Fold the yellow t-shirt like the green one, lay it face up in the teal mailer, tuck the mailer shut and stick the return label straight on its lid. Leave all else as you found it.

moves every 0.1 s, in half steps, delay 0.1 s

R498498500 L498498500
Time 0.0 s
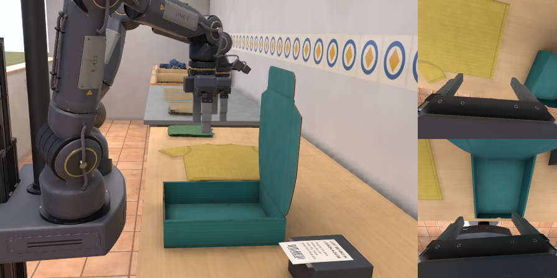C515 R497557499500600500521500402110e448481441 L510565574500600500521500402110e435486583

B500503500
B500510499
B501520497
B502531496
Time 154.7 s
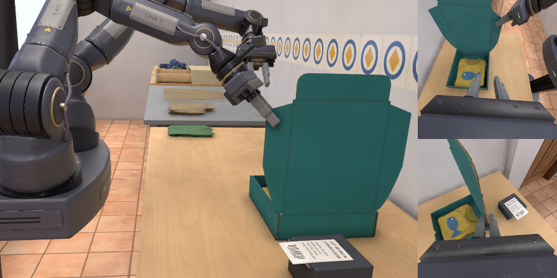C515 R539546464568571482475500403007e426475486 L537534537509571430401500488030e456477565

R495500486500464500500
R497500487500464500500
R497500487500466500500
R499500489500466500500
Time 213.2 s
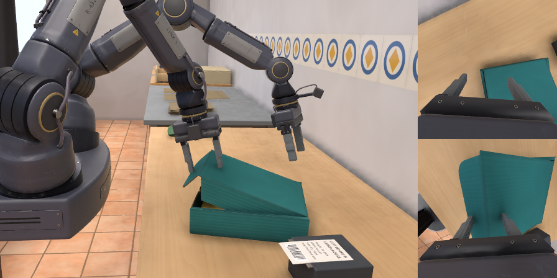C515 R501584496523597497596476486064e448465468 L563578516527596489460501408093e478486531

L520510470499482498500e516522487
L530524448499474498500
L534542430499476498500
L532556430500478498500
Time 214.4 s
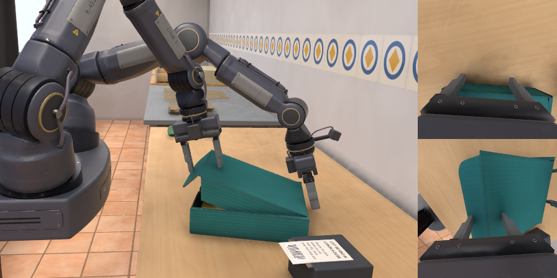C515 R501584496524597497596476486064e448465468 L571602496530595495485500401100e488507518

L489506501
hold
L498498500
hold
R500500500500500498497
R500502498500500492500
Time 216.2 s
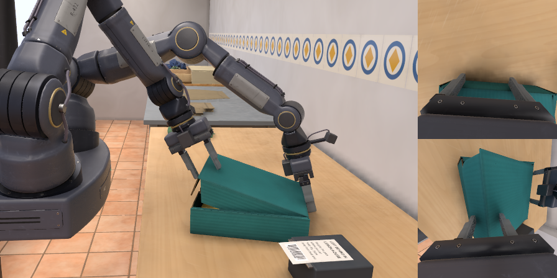C515 R503586496549587493586450488049e429473484 L569604496530595495485500401100e488506519

R500504498497500489500
R500504498499500489500
R502504499499500489496
R502504499499500487500
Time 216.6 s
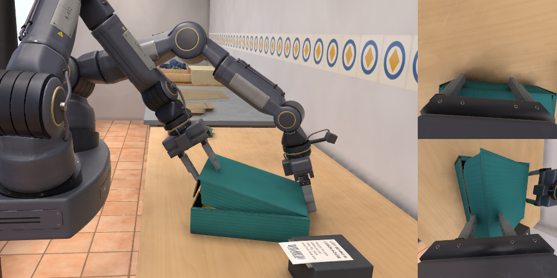C515 R503587496555583492582445488047e424476487 L569604496530595495486500401100e488506519

R500504498499500489500
hold
hold
R502500499500500498500
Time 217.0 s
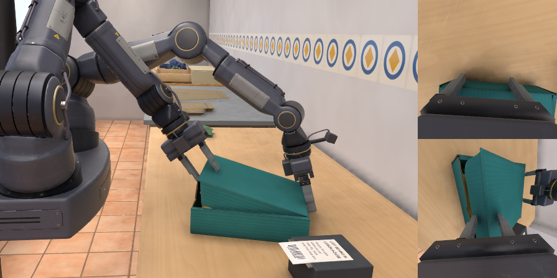C515 R503588496559580491579440489046e418481491 L569604496530595495485500401100e488506519

R504500499500500494497
R504502499500500492500
R502502499500500492500 L496500499
R502502499500500494500
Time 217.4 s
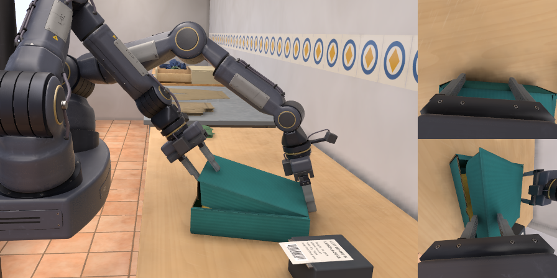C515 R504588496562578491577437489043e416483492 L569604496530595495486500401100e488506519

R502504499500500494500
R502506499
R500506498500500500500
R500506498499500504500
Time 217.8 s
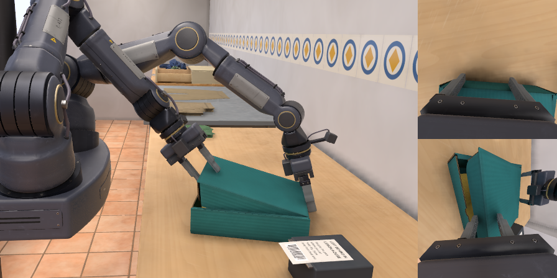C515 R504589496564576491575435489043e413486495 L569604496531595495485500401100e488506519

R500506498
R500508498501500502497
R499508498501500502508
R499508498501500504500
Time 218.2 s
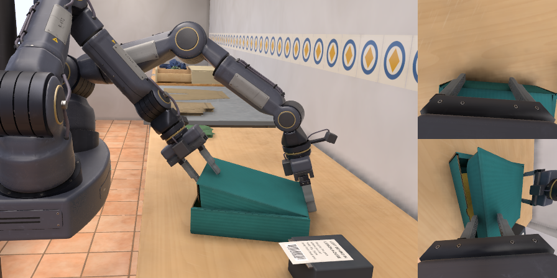C515 R504590496563577491577437489044e415486494 L569604496531595495485500401100e488506519

R498510500501500504500
R498510500501500504500
R498510500501500504500
R496510499501500504500
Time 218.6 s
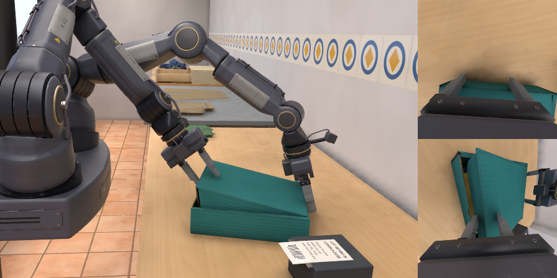C515 R504592496560579492578439489042e418485494 L569604496530595495486500401100e488506519

R496512499501500504500
R496508499
hold
hold
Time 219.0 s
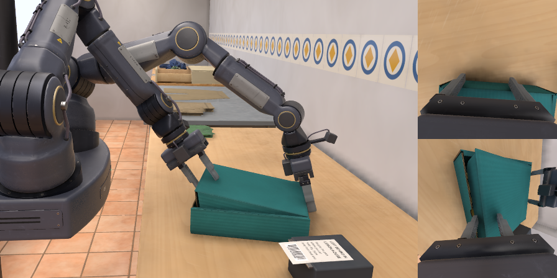C515 R503594496559580492580440489043e419485494 L569604496530595495485500401100e488506519

hold
R494500499501500511510
R492502500503500521504
R492502500504500526500
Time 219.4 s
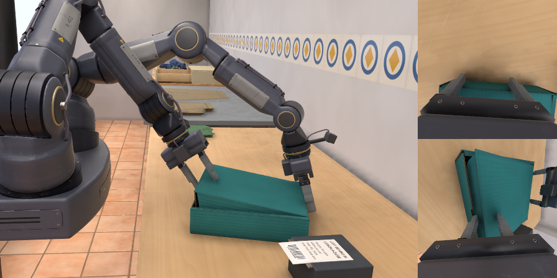C515 R503594496555583492582445488043e422484493 L569604496530595495486500401100e488506519

R492502500504500526507
R492500500504500526500
R492500500504500526500
R492502500504500526500
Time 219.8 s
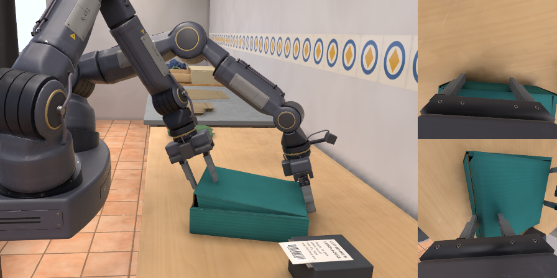C515 R501594496538592494591461487047e438474483 L569604496530595495485500401100e488506519

R494502500504500526500
R492504498504500526500
R494504499504500526500
R494504499504500526500
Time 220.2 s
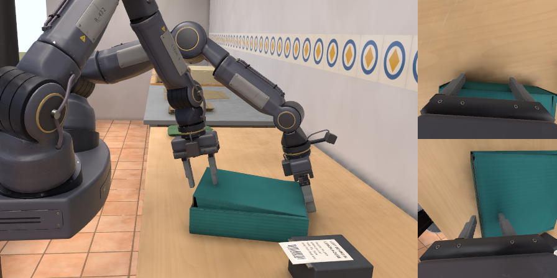C515 R500595496518598497597482486050e457471470 L569604496530595495485500401100e488506519

R496504501504500524500
R496506499502500517500
R496508499501500511500
R496508499500500506500
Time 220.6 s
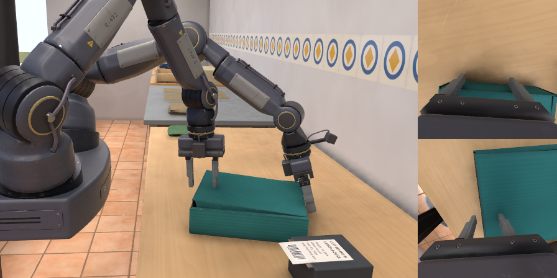C515 R500596496505600499599495486050e465472465 L569604496530595495485500401100e488506519

R498510500501500504500
R498512500500500506500
R498512500500500506500
hold
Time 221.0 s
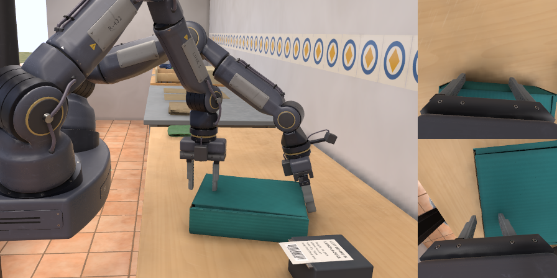C515 R499598496500600500599500486050e469474464 L569604496530595495485500401100e488506519

hold
hold
R498502500
R498504500
R498506500
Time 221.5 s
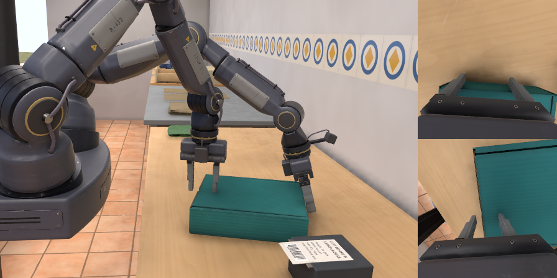C515 R499599496500600500599500486050e469475464 L569604496530595495485500401100e488506519

R498506500
hold
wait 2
R498504500
hold
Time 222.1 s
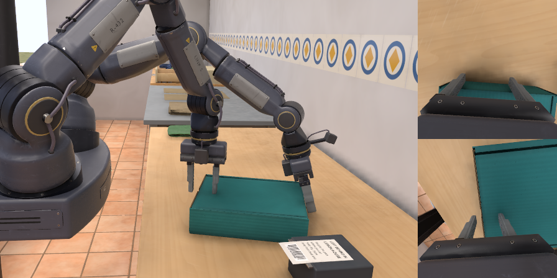C515 R499599496500600500599500486050e469475464 L569604496530595495485500401100e488506519

R498504500
hold
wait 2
R497502497 L496498499
R493502496 L494498499500498500500
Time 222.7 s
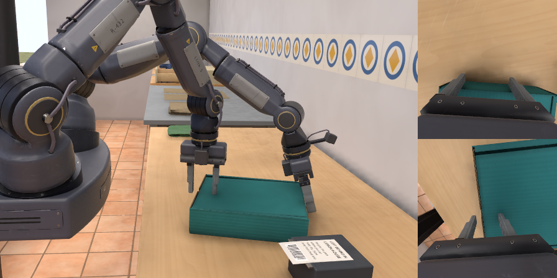C515 R499600496500600500599500486050e469475465 L569604496530595495485500401100e488506519

R488502491500498500500 L490498500500496500500
R483502485500494502500 L485498500500494500500
R480500483500492502500 L482498500500494500500
R476502480500492502500 L478498499500494500500
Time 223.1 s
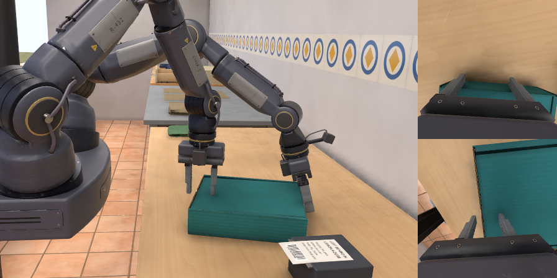C515 R497600495500600500599500489050e469474463 L567604497530595496489500401100e487504518

R474502479500492500500 L473498499500492500500
R471502474500492500500 L468500502500490500500
R469502474500490502500 L465502501500488500500
R468502473500490502500 L465500501500488500500
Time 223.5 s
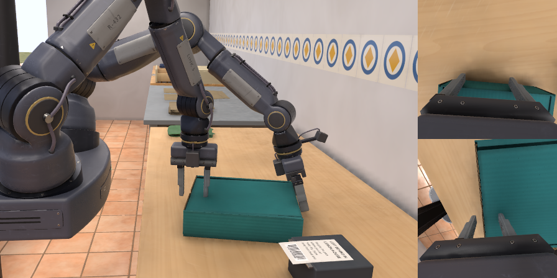C515 R492600490501600500600499495050e467471461 L562603497531595498494500400100e485498516

R469502474500490502500 L463502501500488502500
R468502471500488502500 L463500501500488502500
R470502472500490502500 L465500499500488500500
R473502475500490502500 L467500500500488500500
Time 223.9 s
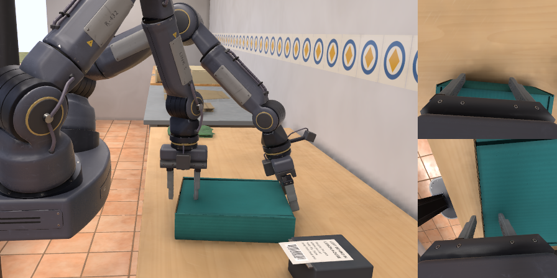C515 R487600485500600500600500503050e466470459 L556604497531595500501500400100e483495514

R475502477500492500500 L469502500500488500500
R478502480500492500500 L471500501500490502500
R481502485500494502500 L475500500500492502500
R485502486500496502500 L480500499500494500500
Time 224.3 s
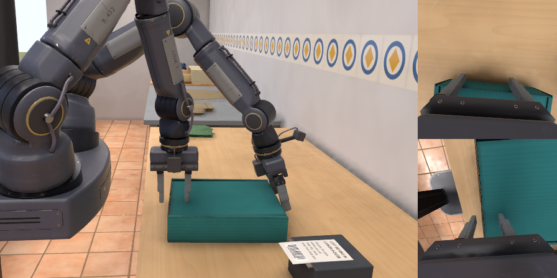C515 R482600481501600500600499510050e465468458 L550604497531595503508500400100e480491510

R488502489500496502500 L486502499
R493502494 L490500498498496500500
hold
R496502499
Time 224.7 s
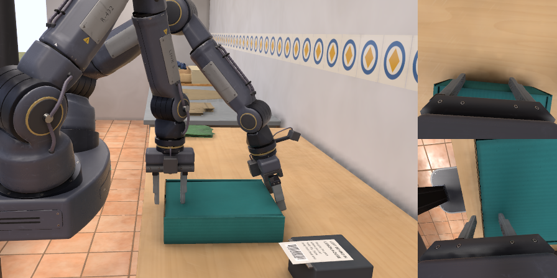C515 R480600479500600500599500512050e464467457 L547604497531595504511500401100e479489509

hold
R498502500
hold
R498498501500500500500
R495482505501502496500
R492462508502504492500
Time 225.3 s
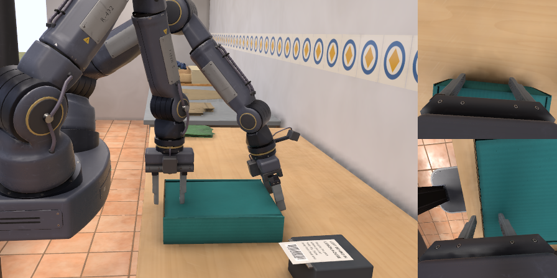C515 R480600478500600500599500513050e464467457 L547604497530595504512500401100e479489509

R492456506502504492500
R498462501500504490500
R504474493502502484500
R510484484501500478500
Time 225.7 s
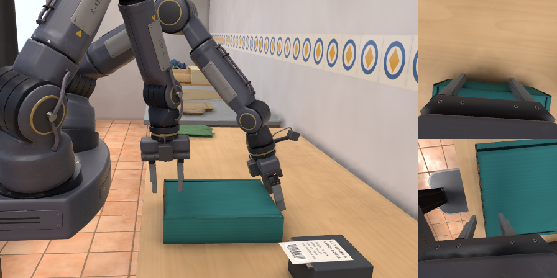C515 R479591479508600501599492510050e453460455 L547604497530595504512500401100e479489509

R518486468502498474500
R528488453503498472497
R538488439503498472500
R544490433503498472500
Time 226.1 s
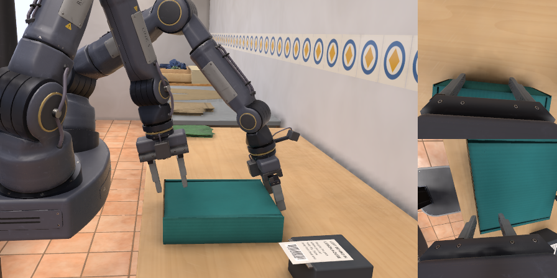C515 R484589471527596503596473510050e443458459 L547604497530595504512500401100e479489509

R547492427502498474500
R551492422502498474500e512518528
R552492422502498474500e530526528
R552494424503498472500e548534531
